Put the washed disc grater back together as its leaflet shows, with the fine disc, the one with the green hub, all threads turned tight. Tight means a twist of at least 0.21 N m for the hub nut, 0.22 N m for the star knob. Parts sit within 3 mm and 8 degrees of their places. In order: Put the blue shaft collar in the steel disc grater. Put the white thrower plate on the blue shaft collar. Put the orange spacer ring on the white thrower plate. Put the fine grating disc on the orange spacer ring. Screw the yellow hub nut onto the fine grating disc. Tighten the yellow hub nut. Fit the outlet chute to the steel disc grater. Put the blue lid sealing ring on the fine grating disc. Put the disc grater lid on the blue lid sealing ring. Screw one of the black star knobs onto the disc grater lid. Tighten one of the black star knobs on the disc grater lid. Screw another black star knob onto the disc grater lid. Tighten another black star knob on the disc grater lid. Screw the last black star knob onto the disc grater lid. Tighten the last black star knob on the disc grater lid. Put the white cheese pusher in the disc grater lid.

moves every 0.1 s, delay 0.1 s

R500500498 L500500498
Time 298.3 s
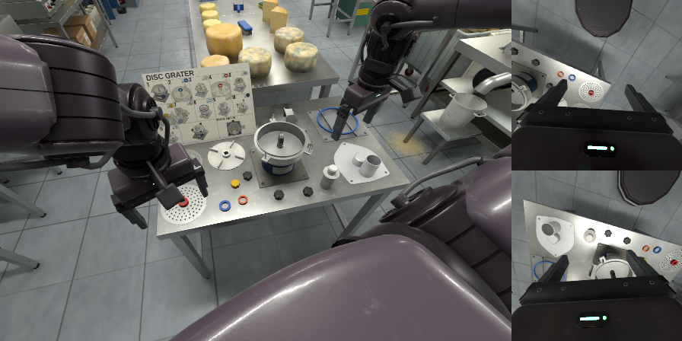C552 R565601361500600500416500445110e599510295 L463596300500600500416500445110e437485233

R500499498 B502498499
B506492498
B512483496
B518474494
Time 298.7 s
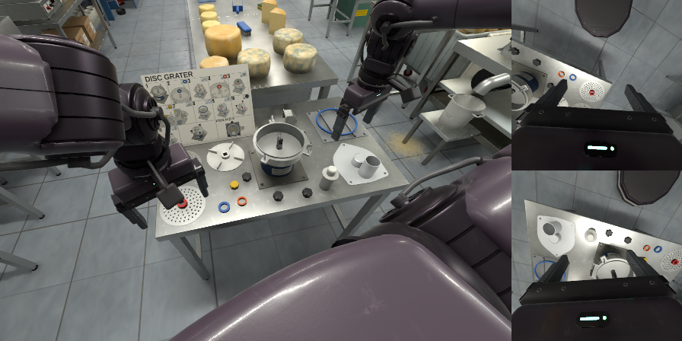C552 R565600361500600500416500445110e600510297 L464596301500600500416500445110e437486236

B524467491
B529460489
B532455488
B535451488
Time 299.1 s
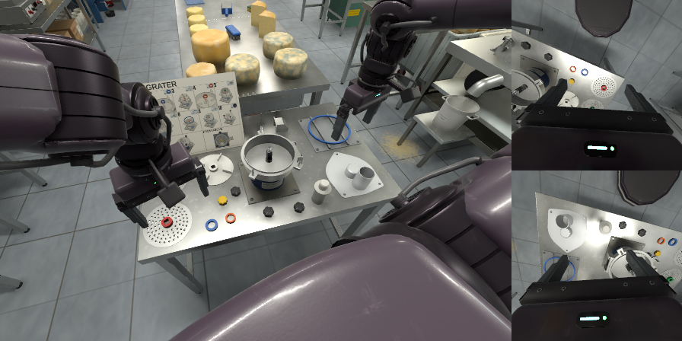C552 R565601361500600500416500445110e599510296 L464596300500600500416500445110e437486234

B536448487
B537447486
B538446486
B538447486
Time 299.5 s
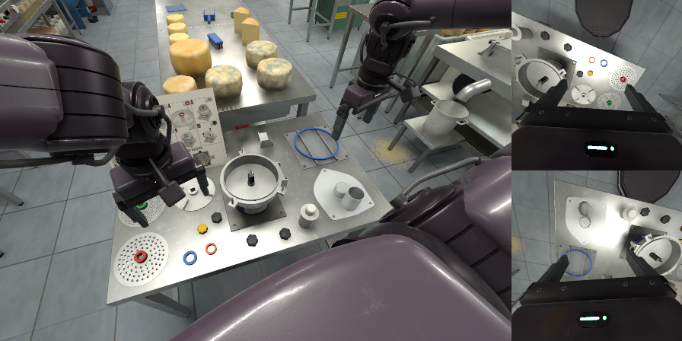C552 R566601362500600500416500445110e599510299 L464596302500600500416500445110e437486237

B536450487
B533454488
B529459490
B525466491
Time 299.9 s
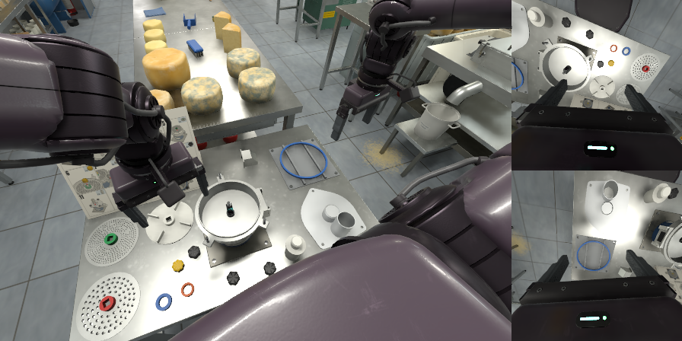C552 R565601361500600499416500445110e599510296 L463596301500600499416500445110e437486234

B520473493
B514480495
B508488497
L499499497
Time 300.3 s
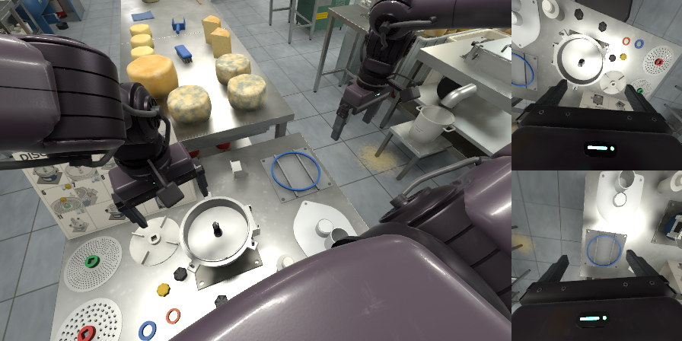C552 R565601361500600499416500445110e599509296 L463596301500600499416500445110e436486234

hold
hold
hold
hold
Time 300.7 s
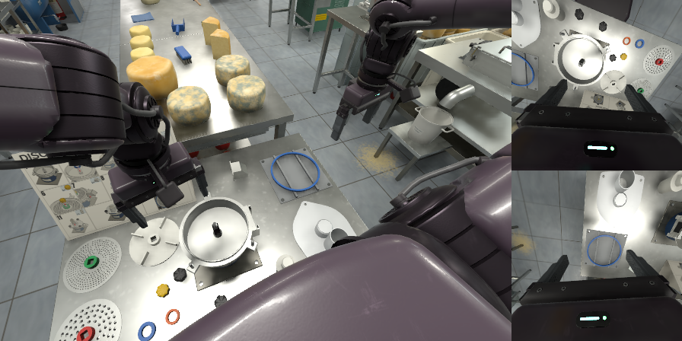C552 R565600362500600500416500445110e599510299 L464596302500600500416500445110e437486237

hold
hold
hold
hold
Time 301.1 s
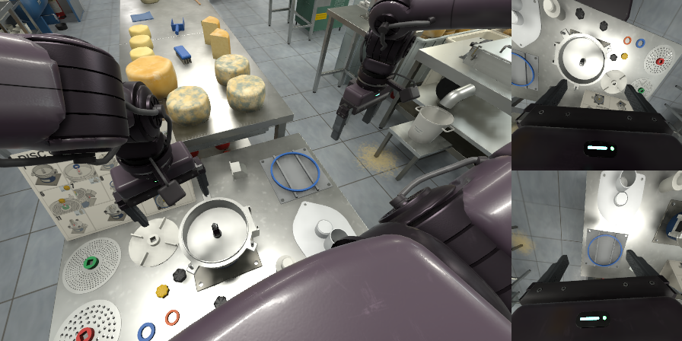C552 R565601362500600499416500445110e599510298 L464596301500600500416500445110e437486236

hold
R501500498
R503502499
R505503498500501501500
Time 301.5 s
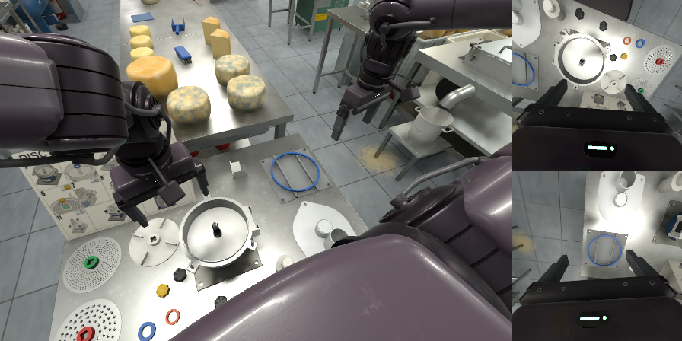C552 R566601362500600500416500445110e599510298 L464596302500600500416500445110e437486236

R507503495e507507498
R508505493500501501500e509510497
R509507492500501502500e510511496
R509509492e511512495
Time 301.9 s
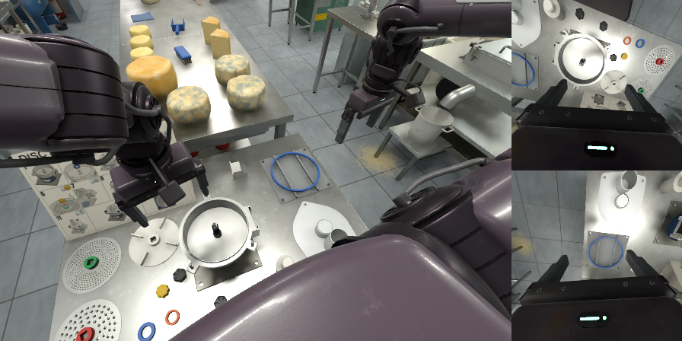C552 R569604360498600499416498447110e603513295 L464596301500600500416500445110e437486236

R508512491500500502500e511515496
R507515489e512518496
R506517489499499502500e513520496
R503519488499498503500e512522497
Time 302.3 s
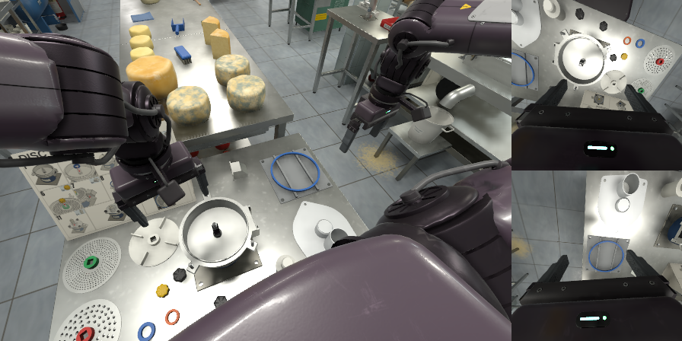C552 R573610357495600499416495446110e609521293 L464596301500600500416500445110e437486236

R499520487499497504500e511524498
R495521486499496503500e510525500
R490522486498495503500e508528504
R487522487498493503500e506527505
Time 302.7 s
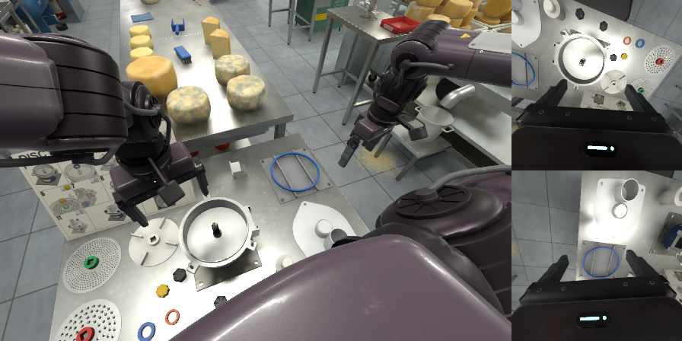C552 R571620351489599496420489441110e613531292 L463596302500600500416500445110e437486236

R484521488499491503500e504526506
R481520488499490502500e502526509
R478518489500490502500e500526510
R477516490500489501500e497523513
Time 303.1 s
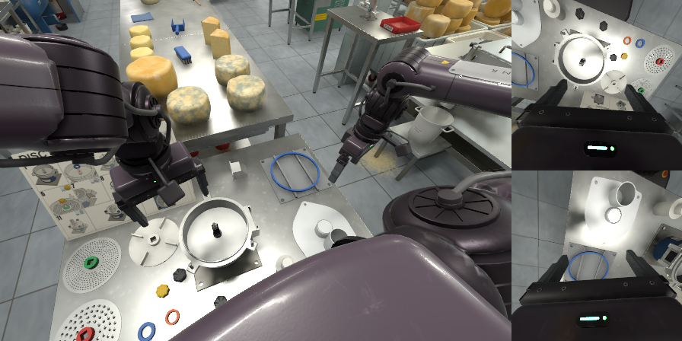C552 R563630347486599493429485431110e615542294 L463596302500600500416500445110e437486236

R477513492501487501500e495519514
R478512492501487500500e494517515
R479509494502487499500e493514516
R480506496502486499500e492511516
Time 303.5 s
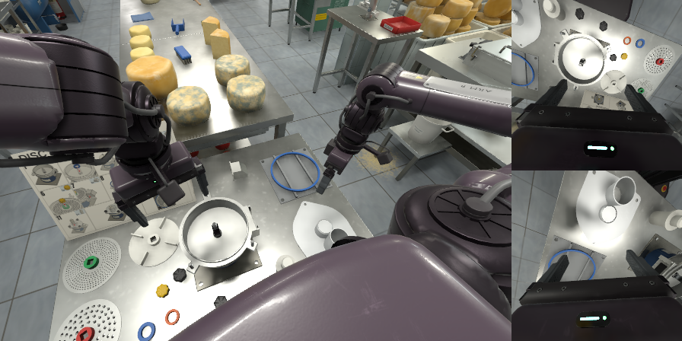C552 R553635344488599492445487418110e612549300 L463596302500600500416500445110e437486236

R482504496502487499500e492510515 Le501502501
R485503497503488498500e492507515
R487501500504488497500e491503515
R490501499503489497500e491502513
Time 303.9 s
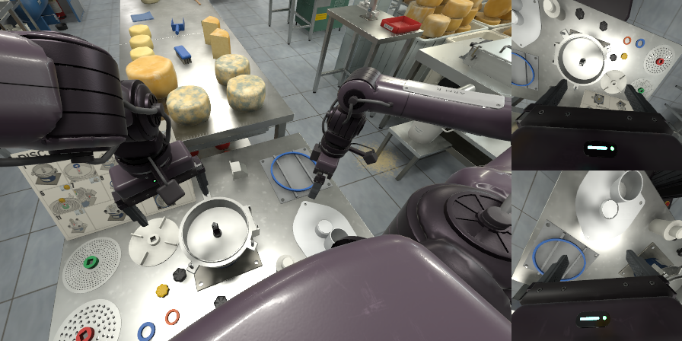C552 R546637344493600494461492408110e609552306 L464595302500600500416500445110e437486236

R492499500503490497500
R493498501503491497500
R494498501503492498500
R496498500503494498500
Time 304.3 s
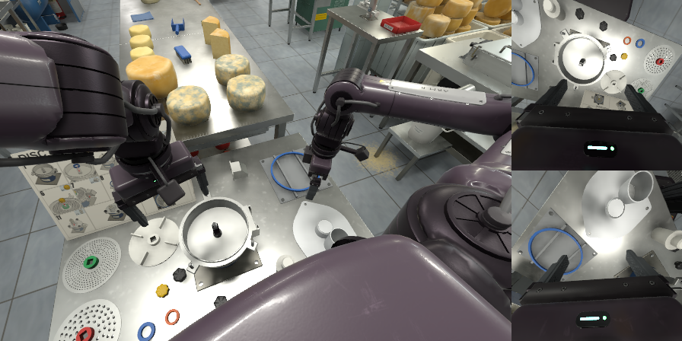C552 R543636345497600498475497403110e606552310 L464595301500600500416500445110e437486236

R498498500502496498500
R499498500501497498500e496497505
R499498500501498499500
hold
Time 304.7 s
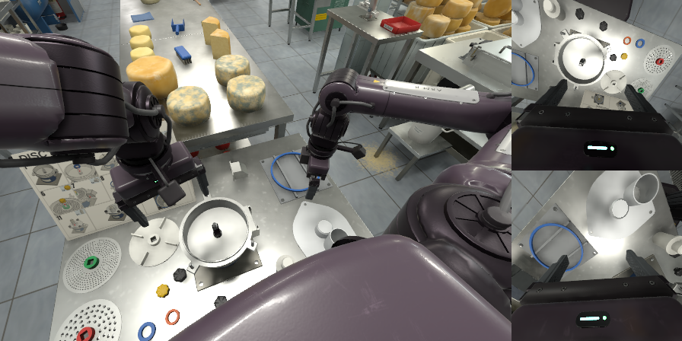C552 R543637345500600500480500402110e605553312 L464596302500600500416500445110e437486236

hold
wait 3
R500499498
R500498497
hold
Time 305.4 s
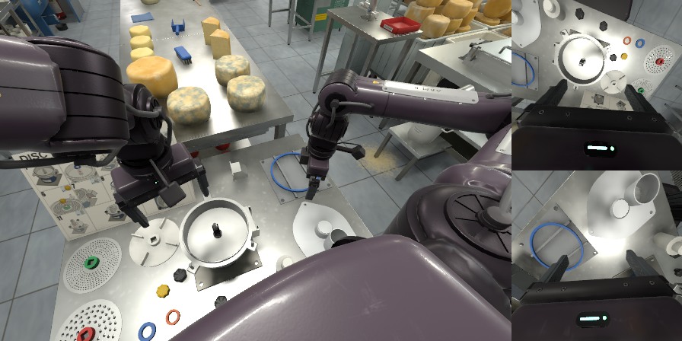C552 R543637345500600500480500402110e605553311 L464596301500600500416500445110e437486236

hold
hold
R499499499500500500460 L495511491500495500460
R499499499500500500460 L489524483500490500460
R499499499500500500460 L483535474500485500460
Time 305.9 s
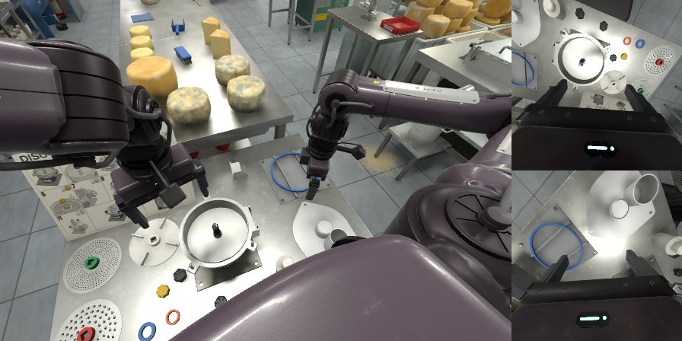C552 R542637345500600500480500402110e605553311 L462600299500600499419500441110e434487237

R499499498501500500460 L480542469501481500460
R500499498501500500463 L478546467501480500469e470520513
L478547466500480500500e464527516
L479547466500480500500e455537515
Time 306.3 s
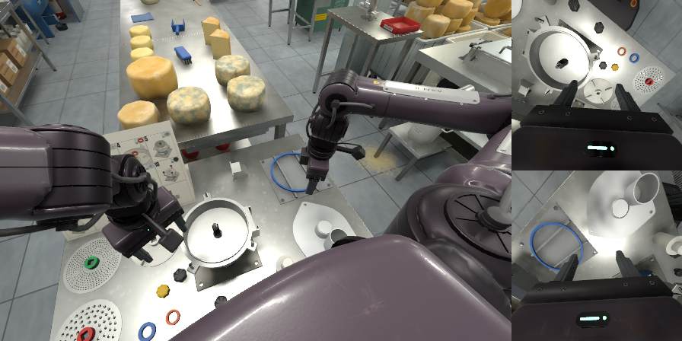C552 R543637345500600500480500402070e606553311 L454619287500600500439500421062e422495242

L479547467500479500500e447549512
L478547467500479500500e444559505
L478547467500480500500e446565495
L479548467501480500500e451570485
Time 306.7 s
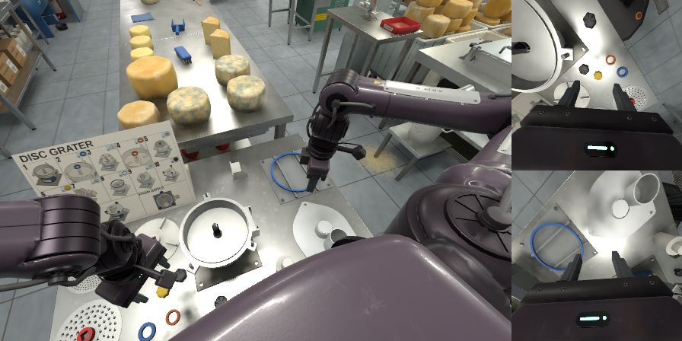C552 R543637345500600500480500402056e606553311 L444640272501600500467500406062e398520243

L479548467501480501500e457572474
L480548468500481501500e464569464
L482547471500483500500e473564458
L486540478500487500500e485551463
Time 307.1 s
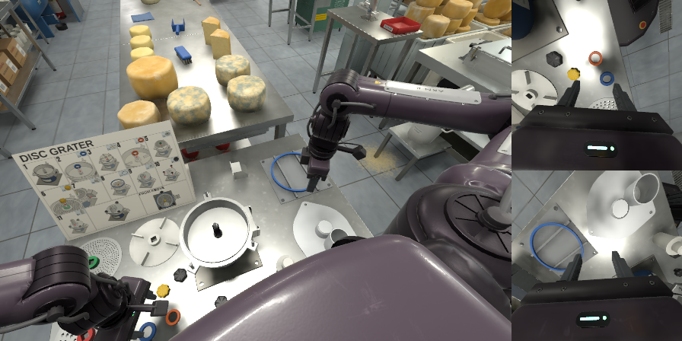C552 R543637345500600500479500402056e606552311 L436662259500600500496500400062e382550229

L492531486500492500500e494537475
L497516494e499520488
Le500506496
hold
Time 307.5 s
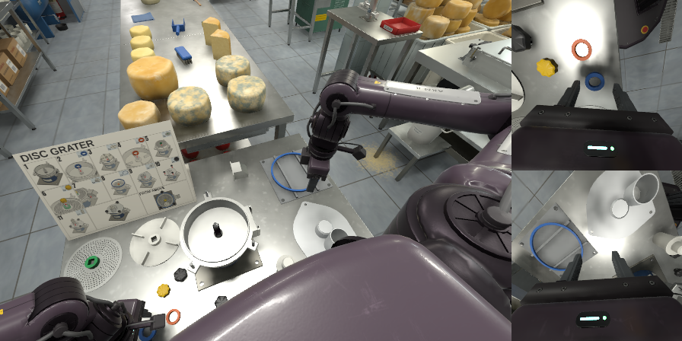C552 R543636345500600500480500402056e606552311 L432672254500600500506500400062e380560222

hold
L500500499
hold
L500503500
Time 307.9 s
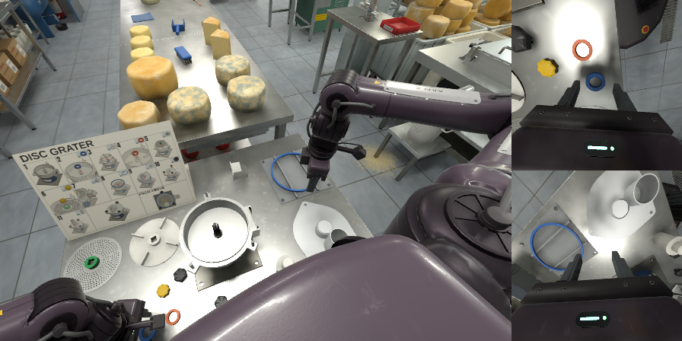C552 R543637345500600500480500402056e606553311 L432672254500600500506500400062e380560221

L500509501e501511498
L499514501e502517496
L499514500
L499510500
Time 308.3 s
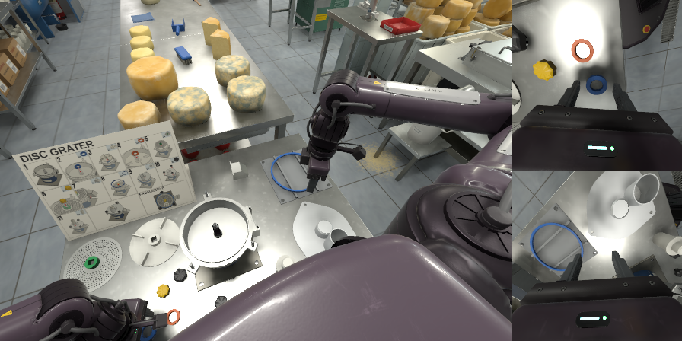C552 R543637345500600500480500402056e606553311 L432677255500600500506500400062e381565221

L500505499
hold
hold
L500499499501500501460
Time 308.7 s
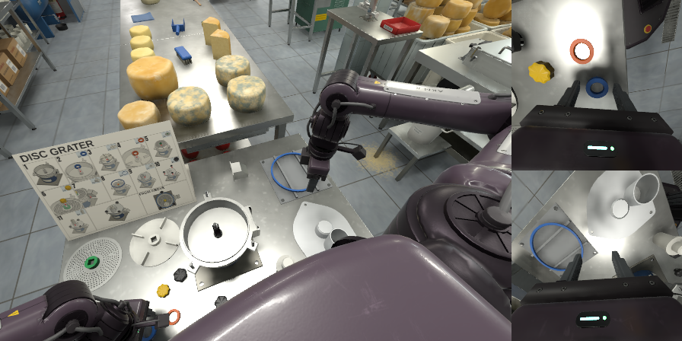C552 R543637345500600500480500402056e606553311 L432679255500600500506500400062e381566221

L500499499500500501460
L500500499500500500460
L499500499500500500460
L499500498500500500460
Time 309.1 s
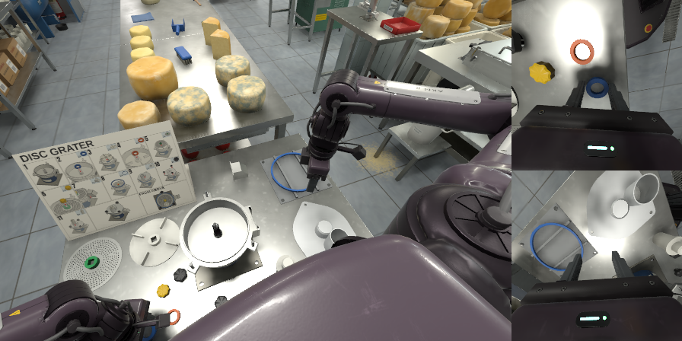C552 R543637345500600500480500402056e606553311 L432679255500600500506500400040e381566221

L500499499500500500490
L500499499500500500490
L500500499501500500490
hold
hold
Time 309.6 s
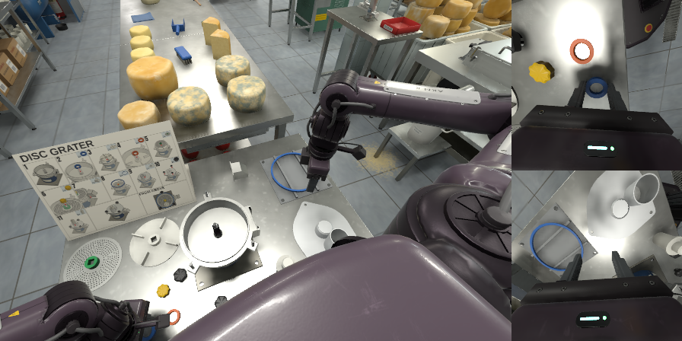C552 R543637345500600500480500402056e606553311 L432679255500600500506500400040e381566221

hold
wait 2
L501485501499500500500
L504469505
L511458513
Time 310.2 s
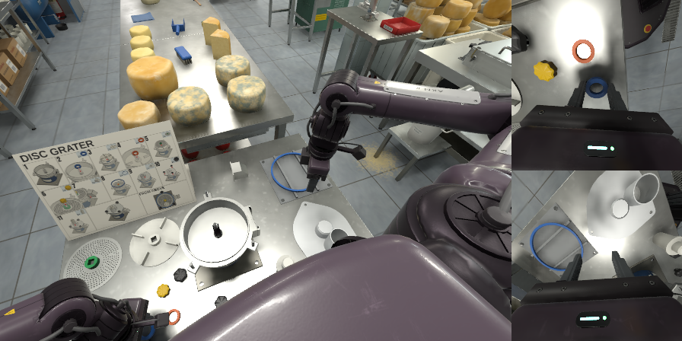C552 R543637345500600500480500402056e606553311 L433672256500600500506500400040e381563221

L518452521
L522450526
L523452529
L524452530500500499500e517465536
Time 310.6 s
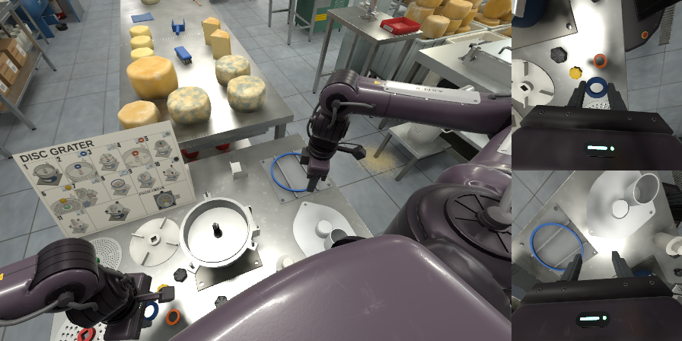C552 R543637345500600500480500402056e606553311 L442651268499600500506500400040e384554233

L525453530e522452536
L527457532e528455535
L529463536e532460533
L533475540e537473535
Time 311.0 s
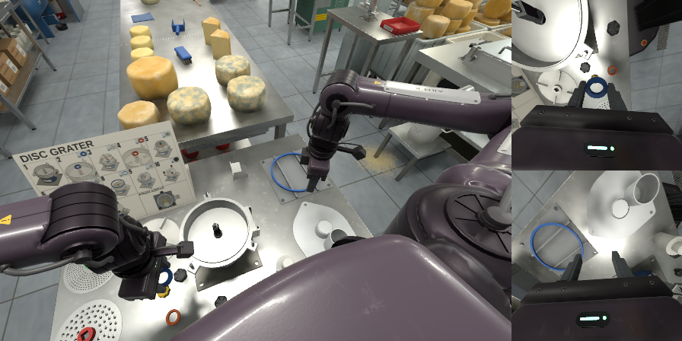C552 R543637345500600500480500402056e606553311 L454633282500600499506499400040e395534248

L536486545
L537494546
R499499499 L536497544
L530499536
